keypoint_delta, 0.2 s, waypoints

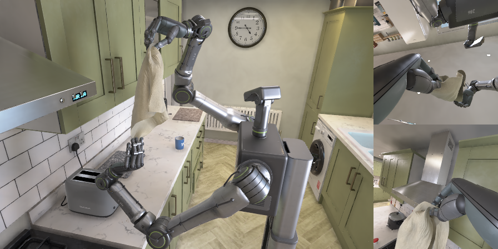R -120 42 859, -46 67 -58, -75 -64 -15, 0, tips 19 45 149, 25 65 150, 2 61 151, -14 57 145, -33 60 129. L -188 408 840, 23 -95 22, -80 -5 60, 0, tips 19 -53 148, 26 -62 150, 2 -58 148, -15 -57 145, -33 -60 130. Camera 1828, 1 37 93, 100 -2 0

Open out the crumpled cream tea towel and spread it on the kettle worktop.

R500500500497497499503503501t506550471i498471485m504483490r501494497l500500500 L500500500t507452471i496531485m504512494r500500500l500500500
